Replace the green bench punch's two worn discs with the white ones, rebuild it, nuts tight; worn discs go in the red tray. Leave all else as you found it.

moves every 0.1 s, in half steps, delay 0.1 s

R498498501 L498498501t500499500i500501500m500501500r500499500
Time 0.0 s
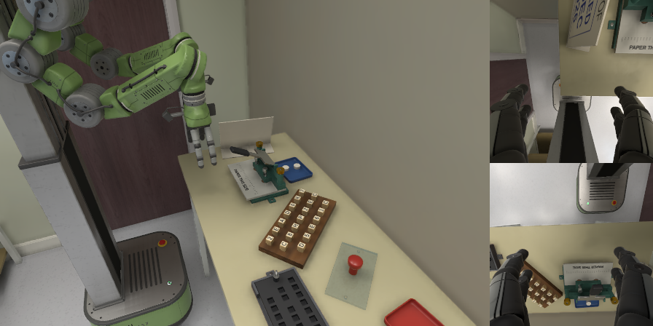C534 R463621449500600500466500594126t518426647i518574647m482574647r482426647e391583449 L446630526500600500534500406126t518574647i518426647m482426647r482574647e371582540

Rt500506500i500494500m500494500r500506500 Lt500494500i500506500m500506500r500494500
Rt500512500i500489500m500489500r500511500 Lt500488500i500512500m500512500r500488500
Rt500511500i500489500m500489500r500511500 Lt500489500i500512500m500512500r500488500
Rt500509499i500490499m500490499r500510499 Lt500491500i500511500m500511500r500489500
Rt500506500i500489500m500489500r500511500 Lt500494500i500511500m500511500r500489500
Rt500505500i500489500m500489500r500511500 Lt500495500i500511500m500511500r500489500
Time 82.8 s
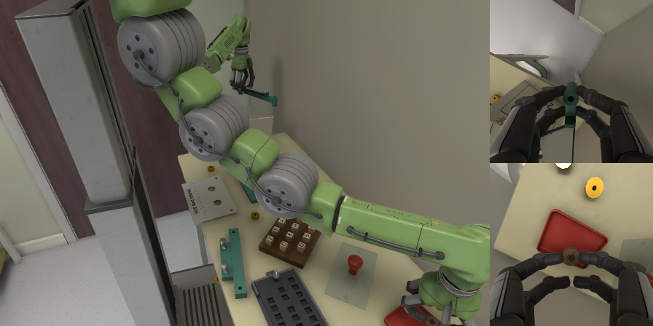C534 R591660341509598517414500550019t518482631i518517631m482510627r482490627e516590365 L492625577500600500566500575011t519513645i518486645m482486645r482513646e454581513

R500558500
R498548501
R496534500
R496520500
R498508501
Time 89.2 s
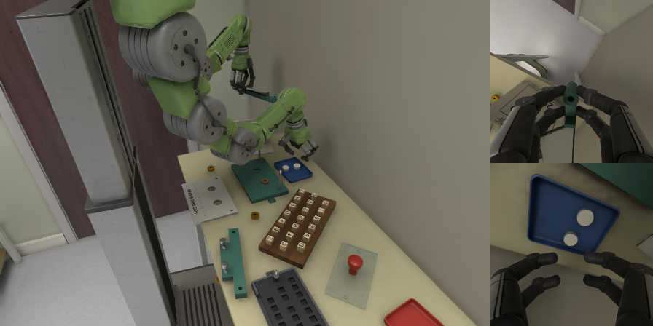C534 R546663503521596520429500571034t518475631i518525631m482525631r482476630e488604427 L493625577500600500566500575011t519513645i518486645m482486645r482513646e454581513

hold
hold
R497520499
R497538499
R499544498
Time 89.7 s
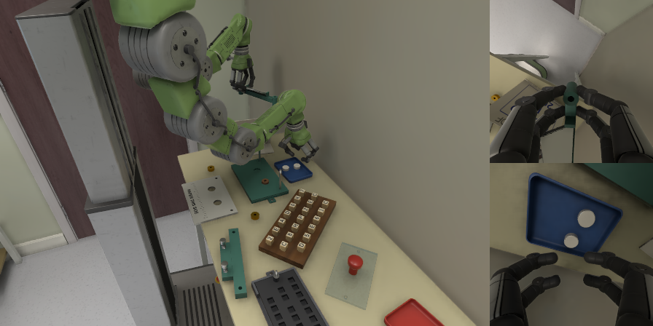C534 R546666503520596520429500571034t518475631i518525631m482525631r482476630e488604427 L493625577500600500566500575011t519513645i518486645m482486645r482513646e454581513

R499536498
R499526498
R499518496
R497508499
R496504500
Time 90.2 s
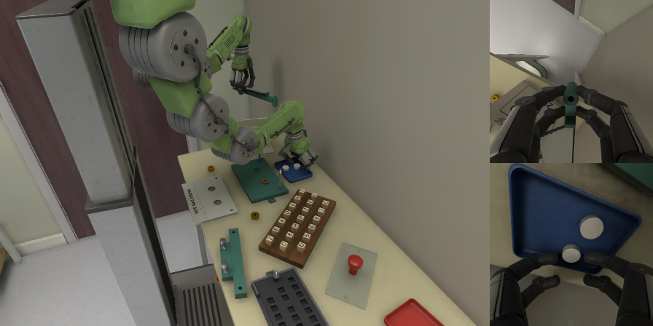C534 R546674503520596520429500571034t518475631i518525631m482525631r482476630e489604427 L493625577500600500566500575011t519513645i518486645m482486645r482513646e454581513

hold
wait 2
Rt500507500i500494500m500494500r500505501
Rt500512500i500488500m500489500r500511501
Rt500509500i500491500m500491500r500509500
Rt500500498i500497498m500497498r500503498
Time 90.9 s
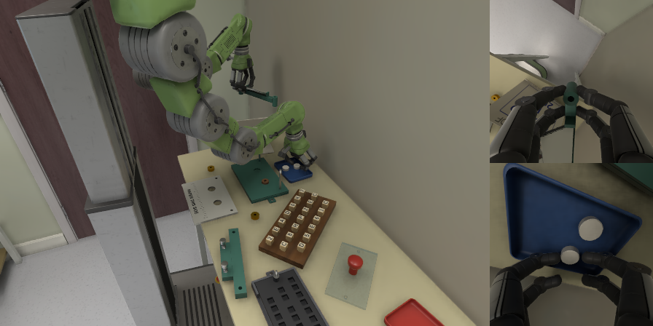C534 R546675503521596520429500571020t518482631i518519631m482518631r482482631e489604427 L493625577500600500566500575011t519513645i518486645m482486645r482513646e454581513

Rt500501497i500495496m500498497r500502497
R499500498t500503497i500493495m500497497r500503497
Ri500495497
Rt500506498i500492497m500495498r500505498
Rm500496499r500504499
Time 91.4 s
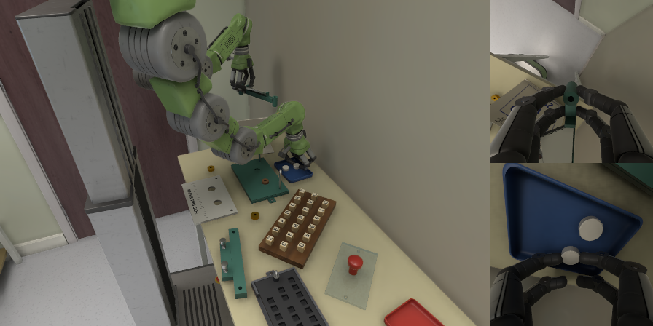C534 R546675503521596520429500571020t518482630i518517630m482513627r482487628e489604428 L493625577500600500566500575011t519513645i518486645m482486645r482513646e454581513

Rt500506498
Ri500491497m500498500
Li501542472m501546461r501454463
hold
hold
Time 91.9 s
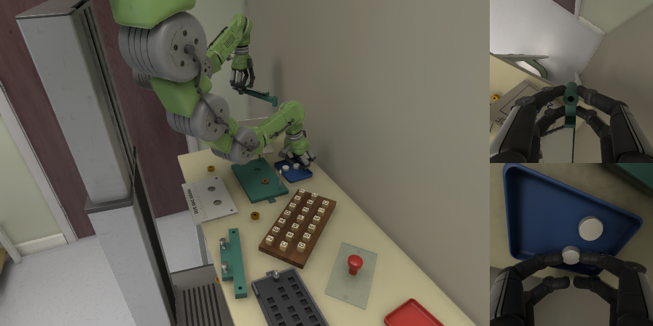C534 R546675503521596520429500571019t518483630i518518631m482509627r482490627e489604428 L493625577500600500566500575011t519513645i518486645m482486645r482513646e454581513

R499490496
R499482496
R499472498
R497462499
R495444498
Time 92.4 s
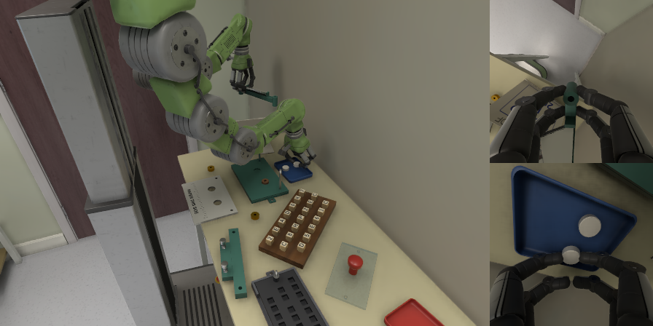C534 R546670503521596521429500571019t518483630i518518631m482509627r482490627e488604427 L493625577500600500566500575011t519513645i518486645m482486645r482513646e454581513

R488432496500498500500
R463428492500496500500
R433436487500494500500
R408448483500492500500
R397460481500490500500
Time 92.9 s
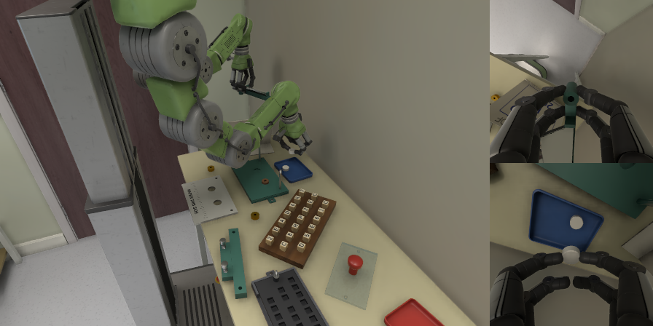C534 R536654501520595522427500569019t518483630i518518631m482509627r482490627e481607422 L493625577500600500566500575011t519513645i518486645m482486645r482513646e454581513

R390472481498490501500
R395482482498490501500
R413500485499492503500
R434522488501494502500
R460550491
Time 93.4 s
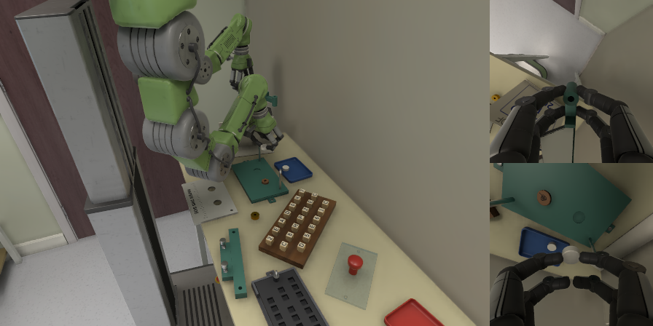C534 R513649498519596523422500563019t518483630i518518631m482509627r482490627e473609414 L492625577500600500566500575011t519513645i518486645m482486645r482513646e454581513

R483566496500498500500
R495564498
R497552497
R499534496
R499520496
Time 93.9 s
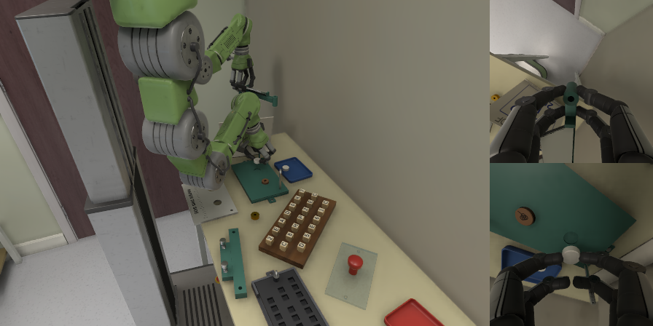C534 R508664497518596523421500562019t518483630i518518631m482509627r482490627e470612410 L493625577500600500566500575011t519513645i518486645m482486645r482513646e454581513

hold
hold
R499498498
hold
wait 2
R497506499504500499500
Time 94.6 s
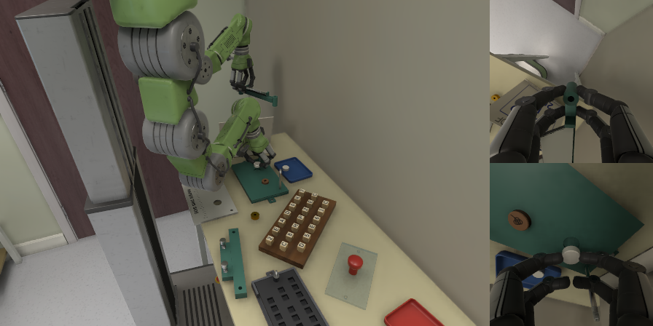C534 R508667497518596523421500562019t518483630i518518631m482509627r482490627e470613410 L493625577500600500566500575011t519513645i518486645m482486645r482513646e454581513

R497512499507500495500
R499516496508500493500
R498516494510498492500
R496514495508500493500
R496510495507500495500
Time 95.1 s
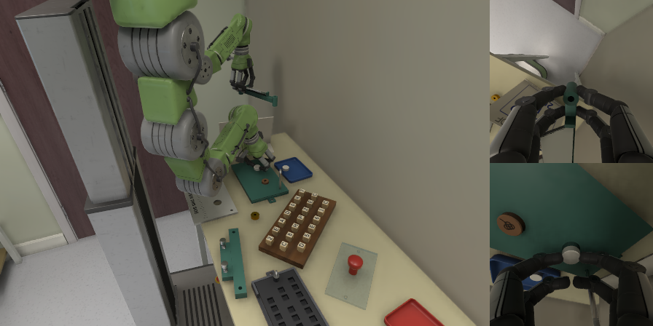C534 R508671497523593529421500561019t518483630i518518631m482509627r482490627e468614405 L493625577500600500566500575011t519513645i518486645m482486645r482513646e454581513

R497506497500500500500i500490495
R498506494495500504500
R499502498492500507500
R499502498490500508500
R499502498
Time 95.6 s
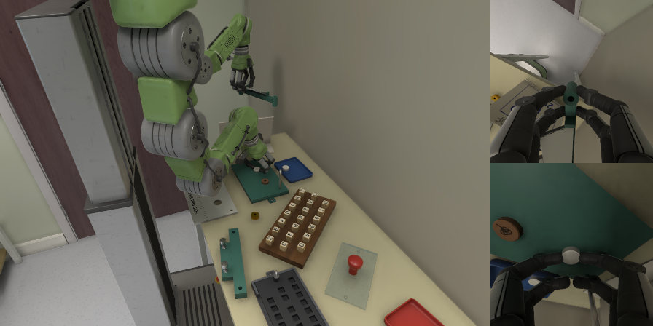C534 R507672496520595525421500561019t518483630i518518631m482509627r482490627e469614407 L493625577500600500566500575011t519513645i518486645m482486645r482513646e454581513

hold
R499500498500500500500
hold
Rt500504498i500493496
Rt500501499i500497499
Rt500499500i500501500m500501500r500499500
Rt500499500m500502500r500498500
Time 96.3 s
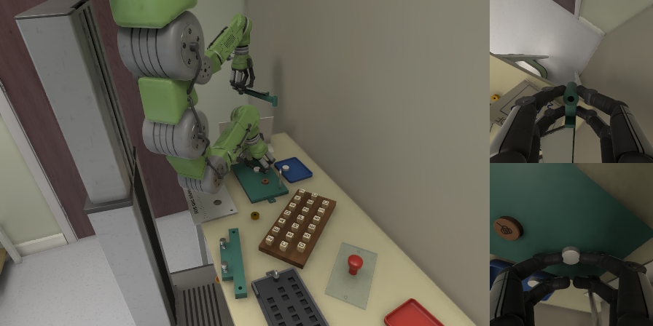C534 R507672496519595524421500561020t518482630i518518630m482509627r482490627e469614408 L493625577500600500566500575011t519513645i518486645m482486645r482513646e454581513

Rt500498500i500502500m500503500r500497500
R499496496t500497500i500503500m500503500r500497500
R499490496t500494501i500506500m500508501r500492501
R499478498t500493500i500508500m500511502r500489502
R497466499t500496500i500504500m500510503r500490503
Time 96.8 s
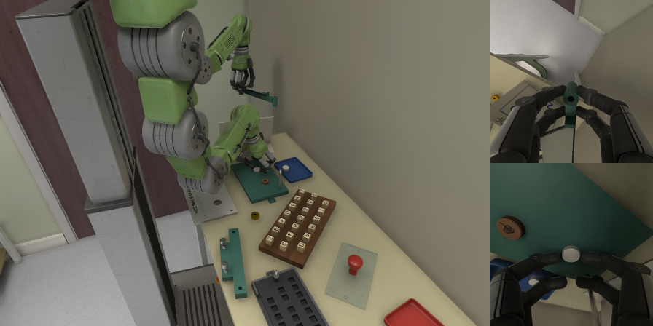C534 R507671496519595524421500561032t518476631i518524630m482517628r482482628e469613408 L493625577500600500566500575011t519513645i518486645m482486645r482513646e454581513

R497458499t500499500m500507503
R499460498m500504502r500496502
R499474498r500498501 Lt499472485i501542472m501546462r501454463
hold
Rm500501500
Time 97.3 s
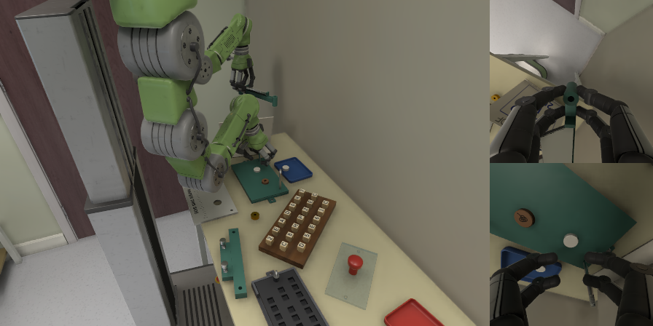C534 R507663496519595525421500561035t518475631i518525630m482524630r482475630e469613408 L493625577500600500566500575011t519513645i518486645m482486645r482513646e454581513

Li501542473m501546462r501454463
R499494498 Li501542473m501546462r501454463
R499476498 Li501542473m501546462r501454463
R499452498500502500500 Li501542473m501546462r501454463
R500432494497514503500 Li501542473m501546462r501454463
R502422489494532507500 Li501542473m501546462r501454463
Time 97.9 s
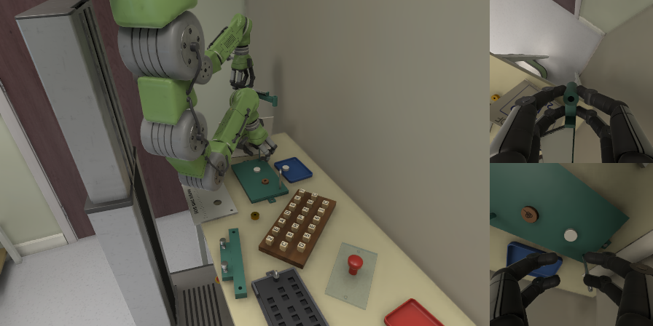C534 R508654496519595523423500564035t518475631i518525630m482525630r482475630e470611410 L493625577500600500566500575011t519513645i518486645m482486645r482513646e454581513

R508432471490554512500 Li501542473m501546462r501454463
R517448449487570516500 Li501542473m501546462r501454463
R522466434488578519500
R524482427491580521500
R526502426493580522500
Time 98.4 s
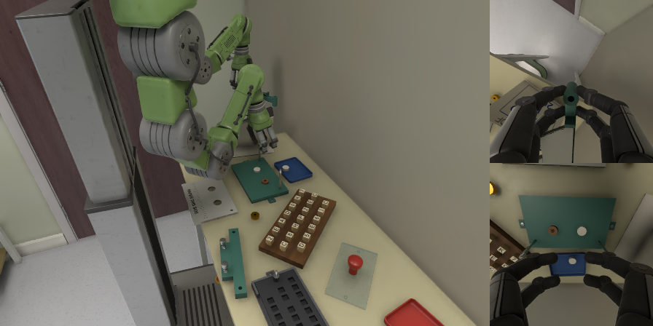C534 R512642483513599504474499597035t518475631i518525630m482525630r482475630e474607414 L493625577500600500566500575011t519513645i518486645m482486645r482513646e454581513

R523522431497576520500
R515550454498558518500
R506574476500538511500
R502592493500520504500
R499598498
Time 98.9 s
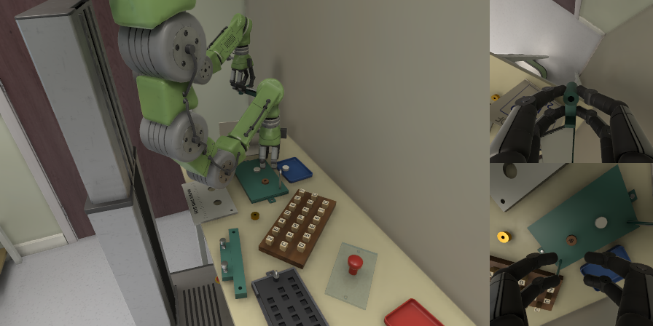C534 R516655473500600500519500598035t518475631i518525630m482525630r482475630e475610410 L493625577500600500566500575011t519513645i518486645m482486645r482513646e454581513

R497584499
R497562497502500499500
R497538497
R499520496
R499508496
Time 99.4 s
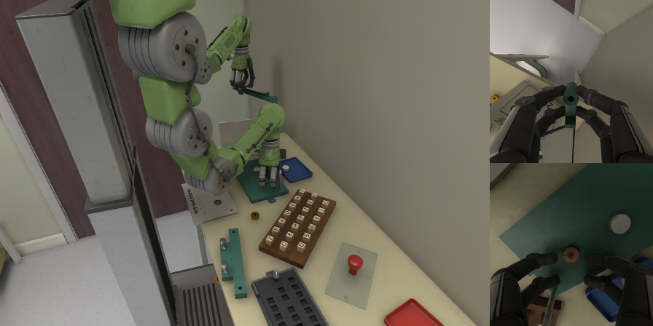C534 R515672473500600500521500598035t518475631i518525630m482525630r482475630e474614408 L493625577500600500566500575011t519513645i518486645m482486645r482513646e454581513

R499502498
hold
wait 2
R499504498t500506500i500495500m500495500r500505500
R499510498t500512500i500489500m500489500r500511500
R499508498t500511500i500488500m500488500r500511500
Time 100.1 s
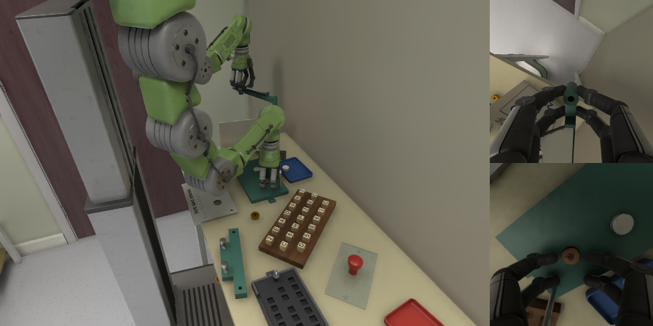C534 R515674473500600500521500598029t518478631i518523631m482523630r482478630e474614408 L493625577500600500566500575011t519513645i518486645m482486645r482513646e454581513

Rt500499499i500498499m500498499r500502499
Rt500500498i500497498m500499498r500501498
Rt500502497i500494496m500498497r500503497
Ri500495497
Rt500506499i500493498m500494498r500506498
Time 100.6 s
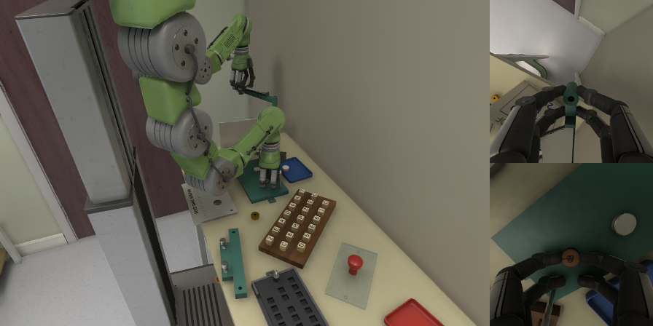C534 R516674473500600500521500598020t518481629i518518629m482516629r482485629e474614408 L493625577500600500566500575011t519513645i518486645m482486645r482513646e454581513

Rt500506499i500493498
Ri500492498
Rt500506498i500491497m500498500r500502500
hold
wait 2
R499496498
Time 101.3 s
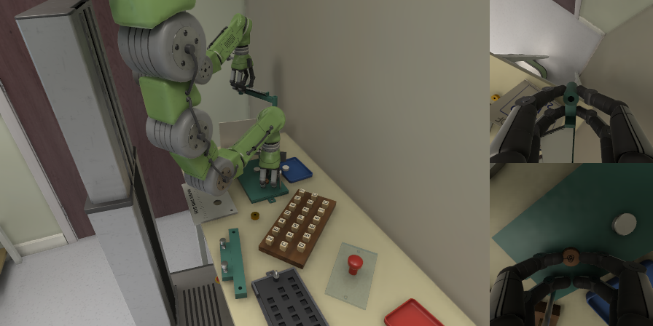C534 R516674473500600500521500598019t518483630i518518630m482509627r482491627e474614408 L493625577500600500566500575011t519513645i518486645m482486645r482513646e454581513

R499488498
R499478498
R497468499
R497448497
R499428496
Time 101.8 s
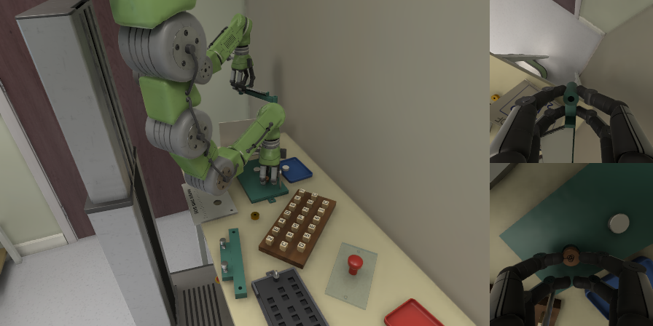C534 R516670473500600500521500598019t518483630i518518631m482509627r482491627e474614408 L493625577500600500566500575011t519513645i518486645m482486645r482513646e454581513

R499412498
R504406494500498500500
R520422473499496498500
R541446450499494498500
R563474427497494499500
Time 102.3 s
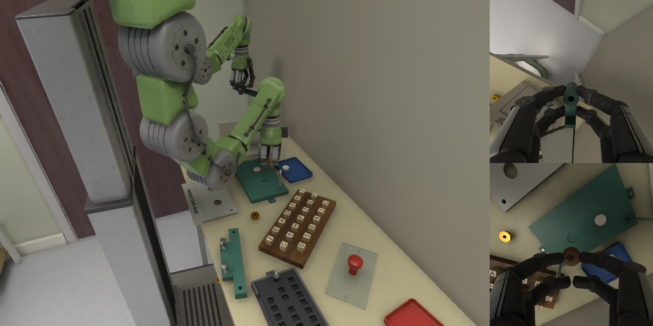C534 R517649471501600501519499598019t518483630i518518631m482509627r482491627e475610409 L493625577500600500566500575011t519513645i518486645m482486645r482513646e454581513

R576494412497494497500e508488476 Le501500504
R580506406498492494500e505494474
R579508404498492494500e509500478
R579510402498492494500e513504482
R577510403498492494500e516502485
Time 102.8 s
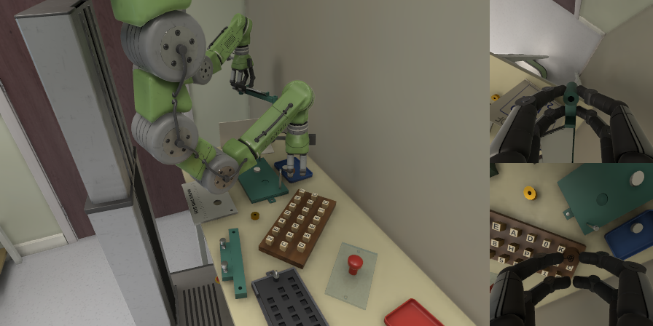C534 R539647447504600500512500599019t518483630i518518631m482509627r482491627e478608402 L493625577500600500567500575011t519513645i518486645m482486645r482513646e454582513

R577510403498492494500e518500485
R576508401498492494500e522498485
R574508400498492494500e529498485
R573510398500492494500e532498484
R570510397500492494500e538496482
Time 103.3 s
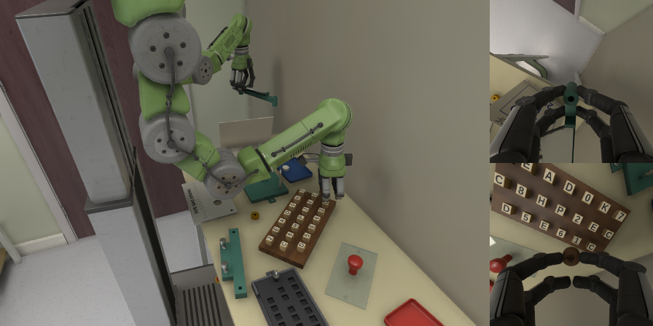C534 R558649424507600500505500600019t518483630i518518631m482509627r482491627e483608399 L493625577500600500566500575011t519513645i518486645m482486645r482513646e454582513

R568510396498492494500e539492479
R567510394498492494500e541492478
R564510393500492494500e543492473
R559510390500492494500e543490471
R556508387498492494500e545486466
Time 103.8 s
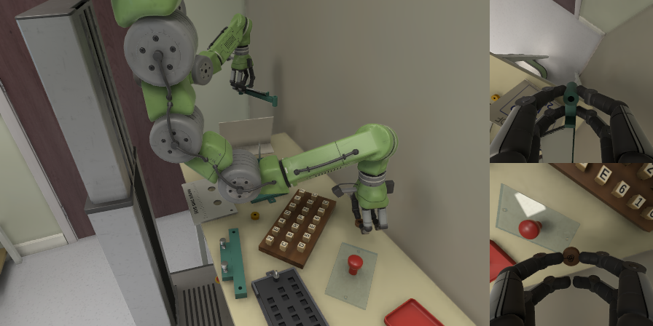C534 R578653394511599501497499600019t518483630i518518631m482509627r482491627e496605392 L493625577500600500566500575011t519513645i518486645m482486645r482513646e454582513

R553508386498492494500e547484461 Le501496504
R549510386500492494500
R546510384500492494500
R545510385500492494500
R542512390500492494500
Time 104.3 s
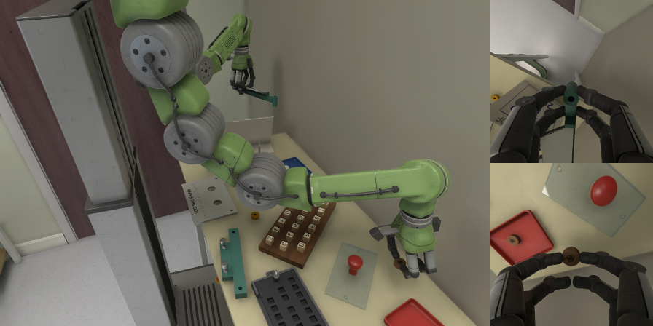C534 R592656364515599502489499599019t518483630i518518631m482509627r482491627e509600380 L493625577500600500567500575011t519513645i518486645m482486645r482513646e454582513

R539514398500494494500
R529518419499496496500
R521522441499496496500
R511522468
R506516487
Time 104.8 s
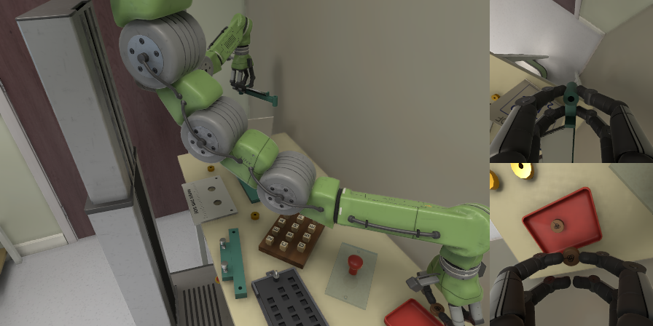C534 R600660343518598504484499599019t518483630i518518631m482509627r482491627e517593370 L493625577500600500566500575011t519513645i518486645m482486645r482513646e454582513

R500508496499500498500
hold
hold
hold
hold
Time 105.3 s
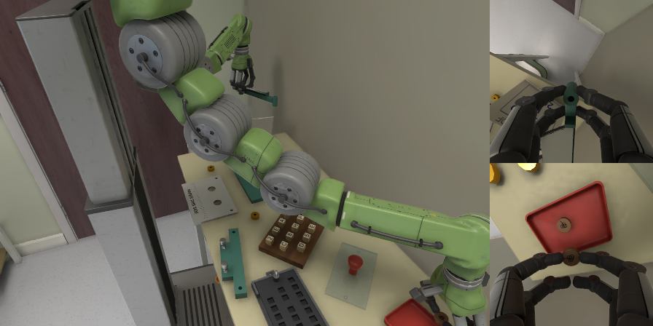C534 R601663342519598503484500599019t518483630i518518631m482509627r482491627e518592369 L493625577500600500566500575011t519513645i518486645m482486645r482513646e454582513

hold
R497498503
hold
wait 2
R492520501
R487540500
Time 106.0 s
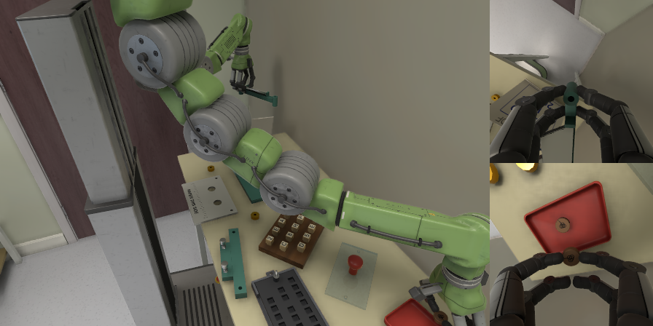C534 R601663342519598503484500599019t518483630i518518631m482509627r482491627e518592369 L493625577500600500566500575011t519513645i518486645m482486645r482513646e454582513

R489546500
R496538500
R496530501
R498520501
R497510499
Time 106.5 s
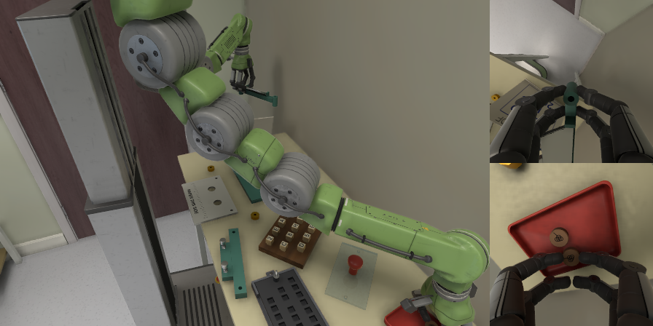C534 R599673342518598503484500599019t518483630i518518631m482509627r482491627e519593369 L493625577500600500566500575011t519513645i518486645m482486645r482513646e454582513

hold
hold
hold
Rt500503499i500495498
Rt500499500i500499500
Ri500501500m500501500r500499500
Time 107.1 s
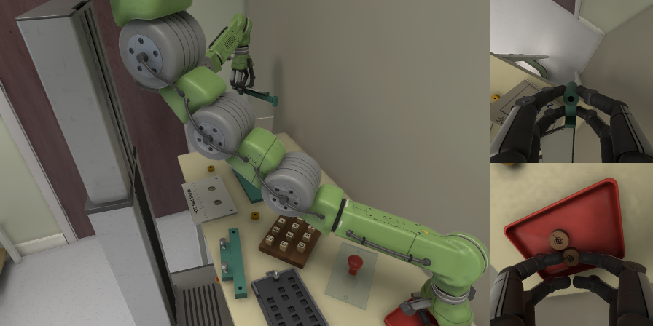C534 R599675342519598503484500599019t518483631i518518631m482509627r482491627e519592369 L493625577500600500566500575011t519513645i518486645m482486645r482513646e454582513

Rt500498500i500502500m500502500r500498500
R498496501t500498499i500503499m500503500r500497500
R498492501t500497499m500504500r500496500
R498488501t500493500i500507500m500512502r500488502
R497484499t500495501i500505501m500512503r500488503
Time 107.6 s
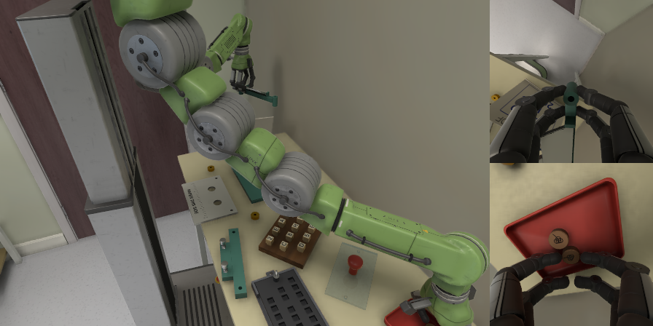C534 R599674342519598503484500599026t518479630i518521630m482513627r482488627e518593369 L493625577500600500566500575011t519513645i518486645m482486645r482513646e454582513

R497478499r500490503
R496476501m500505502
Rr500497501
R496494500
Rm500501500
